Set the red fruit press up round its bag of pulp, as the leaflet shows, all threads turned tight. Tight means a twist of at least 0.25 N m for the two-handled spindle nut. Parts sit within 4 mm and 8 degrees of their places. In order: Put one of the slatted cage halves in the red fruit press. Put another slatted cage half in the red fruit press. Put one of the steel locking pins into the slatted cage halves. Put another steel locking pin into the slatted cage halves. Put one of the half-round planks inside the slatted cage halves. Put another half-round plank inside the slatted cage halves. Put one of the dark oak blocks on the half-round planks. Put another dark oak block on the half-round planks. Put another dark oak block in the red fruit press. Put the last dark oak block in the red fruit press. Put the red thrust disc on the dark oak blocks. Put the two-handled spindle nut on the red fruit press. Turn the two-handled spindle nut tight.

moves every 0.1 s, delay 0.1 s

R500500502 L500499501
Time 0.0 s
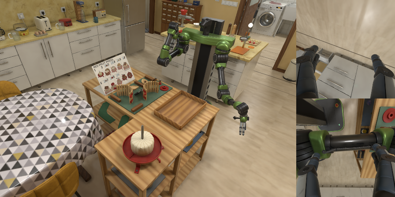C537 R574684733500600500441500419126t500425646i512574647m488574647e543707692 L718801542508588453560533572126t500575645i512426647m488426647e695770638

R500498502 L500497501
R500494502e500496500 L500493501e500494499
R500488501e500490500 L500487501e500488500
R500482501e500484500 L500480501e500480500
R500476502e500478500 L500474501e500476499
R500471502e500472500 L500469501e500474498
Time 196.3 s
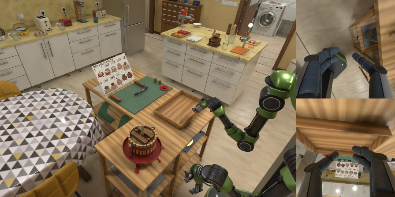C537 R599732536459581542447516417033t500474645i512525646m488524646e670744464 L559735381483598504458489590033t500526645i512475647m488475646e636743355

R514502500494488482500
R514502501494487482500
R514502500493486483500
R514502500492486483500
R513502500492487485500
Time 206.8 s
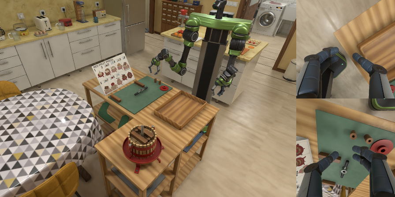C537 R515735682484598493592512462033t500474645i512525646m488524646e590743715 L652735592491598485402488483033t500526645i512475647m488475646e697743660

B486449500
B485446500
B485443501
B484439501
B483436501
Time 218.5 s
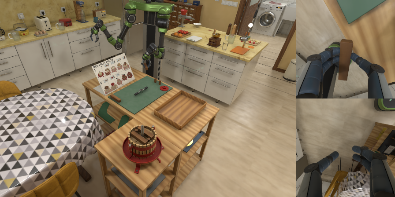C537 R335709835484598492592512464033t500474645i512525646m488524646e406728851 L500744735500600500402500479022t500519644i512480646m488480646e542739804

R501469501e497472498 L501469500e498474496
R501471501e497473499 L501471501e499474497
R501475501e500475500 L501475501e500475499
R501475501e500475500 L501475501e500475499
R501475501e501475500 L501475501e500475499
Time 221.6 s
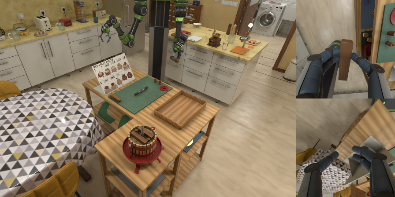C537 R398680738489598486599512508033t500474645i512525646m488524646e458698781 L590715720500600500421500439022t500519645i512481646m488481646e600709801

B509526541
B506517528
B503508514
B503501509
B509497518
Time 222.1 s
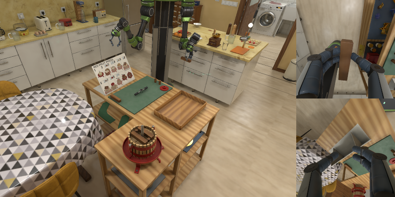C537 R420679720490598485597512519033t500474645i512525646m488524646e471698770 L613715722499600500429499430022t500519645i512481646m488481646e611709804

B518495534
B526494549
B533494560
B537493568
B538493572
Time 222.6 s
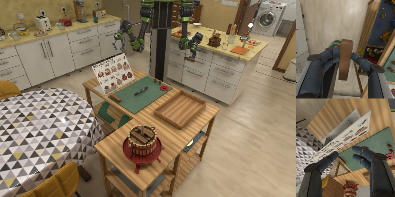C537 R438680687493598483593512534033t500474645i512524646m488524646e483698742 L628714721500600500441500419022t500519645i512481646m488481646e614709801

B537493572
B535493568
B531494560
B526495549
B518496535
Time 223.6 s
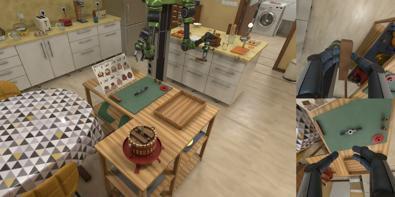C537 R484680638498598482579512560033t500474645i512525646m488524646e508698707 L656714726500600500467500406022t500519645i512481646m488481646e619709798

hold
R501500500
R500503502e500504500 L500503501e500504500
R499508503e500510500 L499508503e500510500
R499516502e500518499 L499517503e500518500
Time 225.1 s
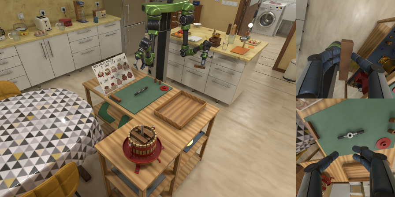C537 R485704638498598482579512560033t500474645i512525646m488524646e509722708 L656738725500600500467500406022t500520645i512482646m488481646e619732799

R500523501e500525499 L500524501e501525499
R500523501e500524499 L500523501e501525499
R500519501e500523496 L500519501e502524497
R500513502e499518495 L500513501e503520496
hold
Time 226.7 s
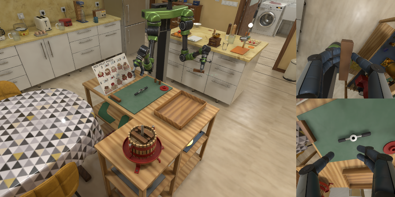C537 R479718630499599485578510562058t500462645i512537646m488537646e505730702 L656750725500600500467500406022t500520645i512482646m488481646e619744798

R461519454503496501500
R457518454503495501500
R455519456503495500500
R453520459503495500500
R452523463503496500500
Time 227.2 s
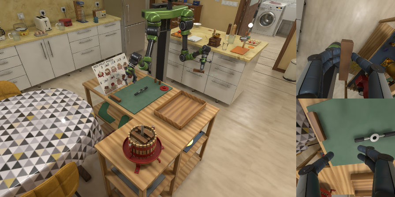C537 R460727610500600492573506568059t500461645i512537646m488537646e496721692 L656750725500600500467500406022t500520645i512482646m488481646e619744798

R453526468503495501500
R457527474503495501500
R463526481503496501500
R471522487502497500500
R479517493501497500500
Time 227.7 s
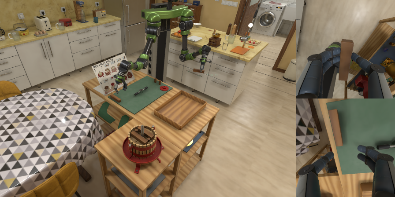C537 R441739597500600499569501573059t500461645i512537646m488537646e486710685 L656750725500600500467500406022t500520645i512482646m488481646e619744798

R487511496501498501500
R494505499500499501500
hold
hold
hold
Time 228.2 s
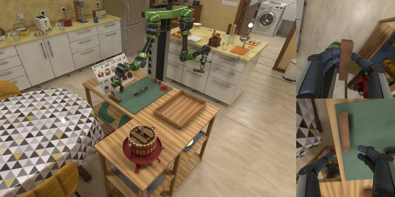C537 R437743595500600500567500574059t500461645i512537646m488537646e485708684 L656750725500600500467500406022t500520645i512482646m488481646e619744798

hold
hold
R501498501
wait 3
R500508502t500505500i500495500m500495500
R500518502
R500526502500499500500t500505500
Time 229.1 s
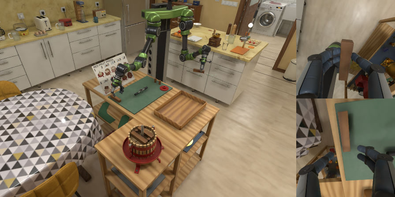C537 R437746595500600500567500574053t500465645i512534646m488534646e485709685 L656750725500600500467500406022t500520645i512482646m488481646e619744798

R501526502t500505500i500495500m500496500
R501523502t500505500m500496500
R501520502t500505500i500495500m500496500
R500514501t500505500i500496500m500496500
R500510501t500505500i500495500m500496500
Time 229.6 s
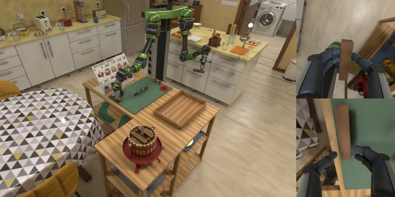C537 R437756596500600500566500575040t500472645i512528646m488529646e486711686 L656750725500600500467500406022t500520645i512482646m488481646e619744798

R500505501t500505500i500496500m500496500
Rt500505500i500496500m500496500
Rt500505500i500496500m500496500
Rt500505500i500496500m500496500
Rt500505500i500496500m500496500
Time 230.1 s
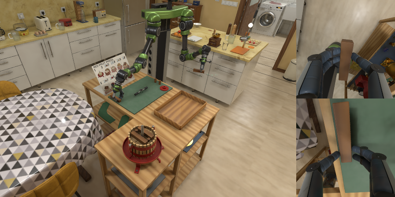C537 R437758596500600500566500575027t500479645i512522646m488523646e486711687 L656750725500600500467500406022t500520645i512482646m488481646e619744798

Rt500499500i500496500m500496500
Rt500501500i500499500m500501500
Rt500511496i500493498m500493498
Rt500522491i500486495m500486496
R500497501t500528486i500479492m500480492 L500498500
R500488501t500525487m500480492 L496492495498500500500
R501477502t500524488i500478491m500479492 L492484489497499500500
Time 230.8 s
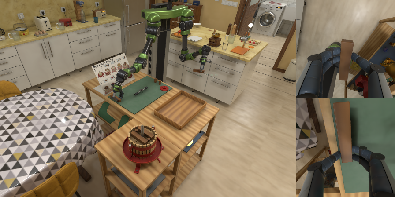C537 R437758596500600500566500575022t500483644i512521647m488522646e486711686 L656749725500600500467500406022t500520645i512482646m488481646e620744798

R505465503 L487474481495498499500
R513460506500499500500t500524489 L484467476494498499500
R529464511499498500500 L481461471492498499500
R544474517499497499500 L479457467491497500500
R554483521499496499500 L478455465491497500500
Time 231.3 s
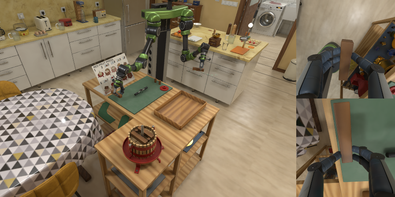C537 R443744598500600499565501576022t500483644i512521646m488521646e490715688 L649736715502600491469492405022t500520645i512482646m488481646e623742789

R558487522499495499500 L477455465491497500500
R559489522499495499500 L477455465491497499500
R560489523499495498500 L477455466491497499500
R559489523499496498500 L478456467491497500500
R559489523498496498500 L479459469492498500500
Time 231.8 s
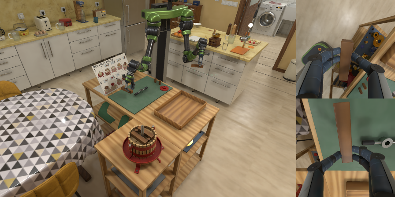C537 R469738607501600496560502580022t500483644i512521646m488521646e501725696 L639717698503598478474480406022t500520645i512482646m488481646e625736772

R559489522498496499500 L482465474493498500500
R560489523499495499500 L486471479494499500500
R560488523499495499500 L490479485495499500500
R560488523499495499500 L494486490
R560488522498495499500 L496492496
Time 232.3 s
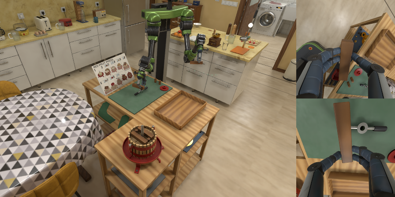C537 R495733616503600493554504584022t500483644i512521646m488521646e512732704 L632703687504595470476472407022t500520645i512482646m488481646e624731761

R560489522498496499500
R559489522498496499500 L500498501499500500500
R559489523499496499500 Li500524489m500519492
R559488522499495499500
R559488523498495499500t500523490i500477491m500478492
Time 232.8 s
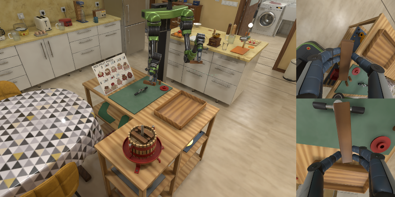C537 R521729625504599490549507587022t500483644i512521646m488521646e522734709 L632702686504595469476471407022t500520645i512482646m488481646e624730760

R558488522498495499500
R558488523498495499500
R559489522498496499500
R559489522498496499500
R556489521498496499500
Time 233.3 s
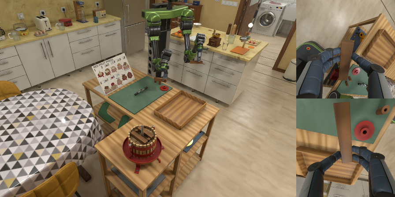C537 R547724635506599487543509590022t500482644i512521646m488521646e533735712 L632702686504595469476471407022t500520645i512482646m488481646e624730760

R552489520498496499500
R545491518499496499500
R537492515499497500500
R526494511
R518496507500498500500
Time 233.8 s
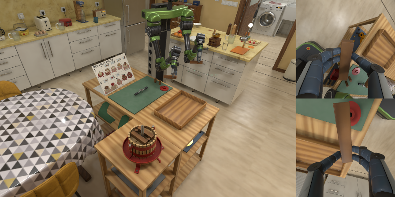C537 R568720642507599485538512592022t500482644i512521646m488521646e542733714 L632702686504595469476471407022t500520645i512482646m488481646e624730760

R509497504500499499500
hold
hold
hold
hold
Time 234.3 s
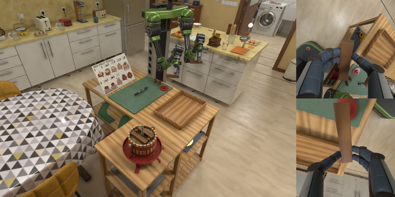C537 R572720643508598485537511592022t500482644i512521646m488521646e543733714 L632702686504595469476470407022t500520645i512482646m488481646e624730760

hold
hold
R499500501 L500499502
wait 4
B502501500
B506503500
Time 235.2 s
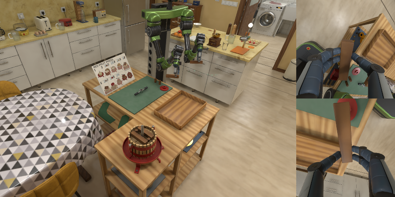C537 R572720643508598485537511592022t500482644i512521646m488521646e543733714 L632702687504595469476470407022t500520645i512482646m488481646e624730760

B510504499
B515506498
B520508498
Rt500523490i500477490 B524510497
B528512497
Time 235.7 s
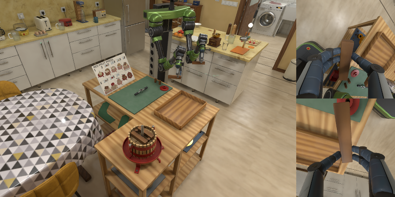C537 R578720637508598485537511592022t500482644i512521646m488521646e550733708 L639702680504595469476471408022t500520645i512482646m488481645e631730754

B531514497
B535515496
B539516496
B543518495
B546519495
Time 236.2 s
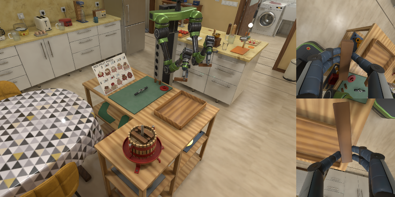C537 R593720625508598484539511592022t500482644i512521646m488521646e565733696 L654702667504595469474470408022t500520645i512482646m488481645e648730741

B549520495
B552521495
B554523494
B557524494
B559525494
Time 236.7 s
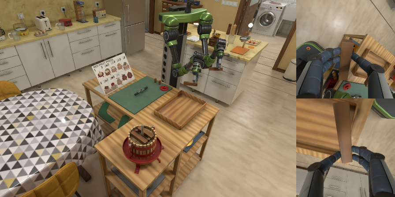C537 R614720606507598484541511591022t500482644i512521646m488521646e588733678 L676702647503595468472470409022t500520645i512482646m488481645e671730721

B561525493
B562526493
B563526493
R500499502 B564527493
B565527493
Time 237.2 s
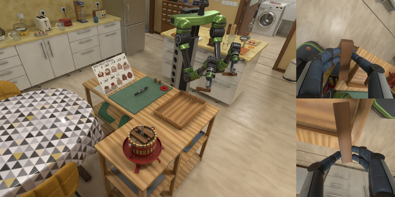C537 R638720583507598484543511590022t500482644i512521646m488521646e614733656 L701702623502595468470470409022t500520645i512482646m488481645e698730697

B565527493
B565527493
B565527493
B564527493
B563526493
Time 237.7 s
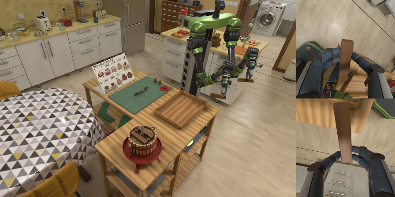C537 R663720559507598484545511588022t500482644i512521646m488521646e640733632 L727702597501595468468471410022t500520645i512482646m488481645e725730671

B562526494
B560525494
B558524494
B557523494
Rt500522491i500477490m500478491 B555523494
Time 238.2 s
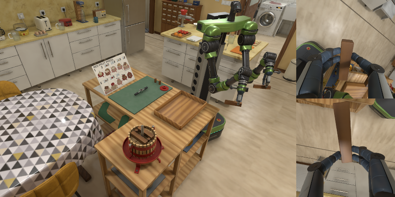C537 R685720536506598484547511587022t500482644i512521646m488521646e664733610 L750702572501595468466470411022t500520645i512482646m488481645e750730646

B551522494
B548520495
B545519495
B542518495
B539516496
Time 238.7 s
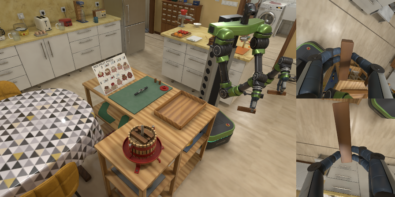C537 R702720518506598484549511586022t500481645i512520646m488520646e683733592 L768702552500595468464470412022t500520645i512482646m488481645e769730626

B535514497
B531513497
B527512497
Lt500475489i500523489 B523510497
B519508498
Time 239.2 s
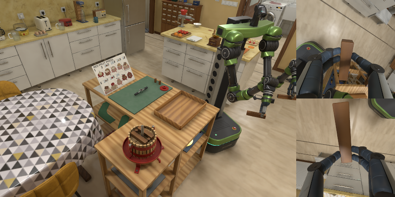C537 R713720506506599484550511586022t500481645i512520646m488520646e694733580 L779702540499595468463470412022t500520645i512482646m488481645e781730614

B514506498
B510504499
B506502499
hold
hold
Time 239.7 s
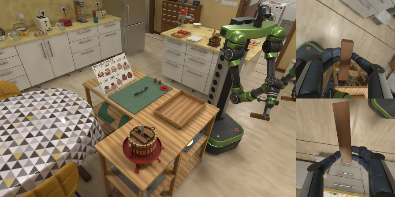C537 R716720502506598484550511586022t500481645i512520646m488520646e697733576 L782702536499595468462470412022t500520645i512482646m488481645e785730610

hold
hold
hold
hold
B507503494
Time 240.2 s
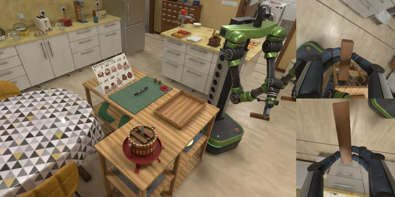C537 R716720502506598484550511586022t500481645i512520646m488520646e697733576 L782702536499595468462471412022t500520645i512482646m488481645e785730610

B520507484
B533511474
B541514469
Rt500524490m500480492 B543515467
B538513471
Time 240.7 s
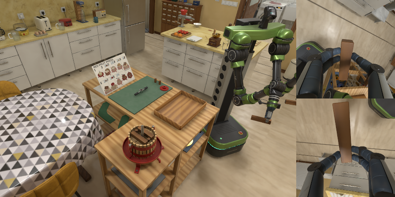C537 R713720491504598483557511581022t500481645i512520646m488520646e701733569 L782702520497595469456471415022t500520645i512482646m488481645e790730596

B526509479
B512504490
B504501496
B504501495
B508503489
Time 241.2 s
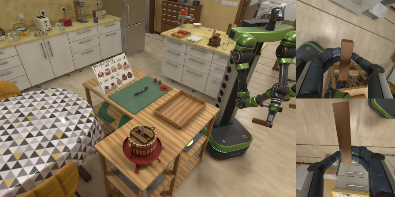C537 R710719485504598483561512578022t500481645i512520646m488520646e703733560 L781701510495595468451470418022t500520645i512482646m488481645e794730582

B513504484
B519506479
B523507474
B526508470
B529509466
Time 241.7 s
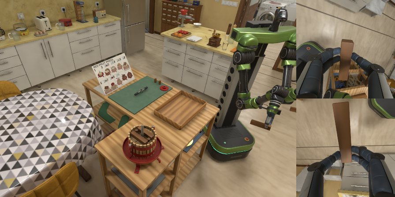C537 R704720478502598483568511573022t500481645i512520646m488520646e702733554 L776702496493595469444470422022t500520645i512482646m488481645e795730568

B533511461
B536511457
B539512453
B543513449
B546514446
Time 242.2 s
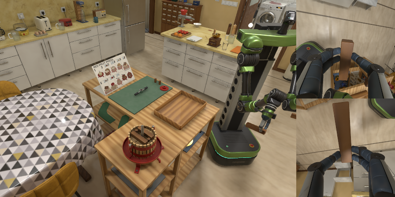C537 R689720468499598483579511561022t500481645i512520646m488520646e700733543 L763702474488595471432470433022t500520645i512482646m488481645e793730542

B549514443
B552515440
B555515436
B556516434
B558516432
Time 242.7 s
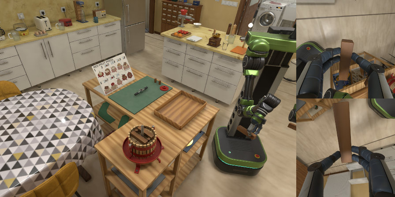C537 R665720457495598483590511541022t500481645i512520646m488520646e693733528 L739702447481595474419470450022t500520645i512482646m488481645e784730506

B560517430
B562517428
B563517426
B564517425
B565518424
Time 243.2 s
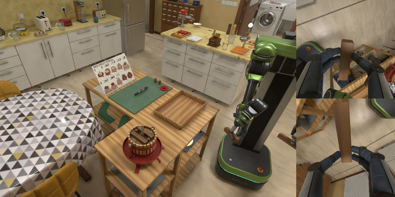C537 R635720452491598485598511516022t500481645i512520646m488520646e681733514 L704702423475595480408470473022t500520645i512482646m488481645e762730468

B565518424
B565518424
B565518424
B565518424
B565517424
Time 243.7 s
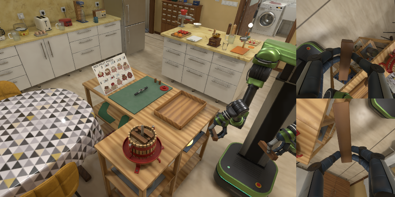C537 R604720456487598488599511488022t500481645i512520646m488520646e665733502 L661702408471595488404470500022t500520645i512482646m488481645e730730435

B564517425
B563517427
B561517429
B559517430
B557516432
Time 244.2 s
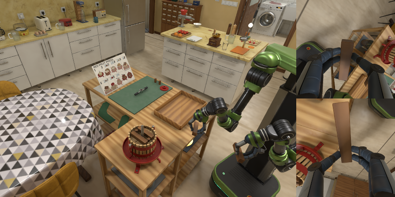C537 R576720467485599492592511462022t500481645i512520646m488520646e647733496 L618702406469595496408471525022t500520645i512482645m488481645e692730414

B556516435
B554515438
B551515440
B548514443
B545513447
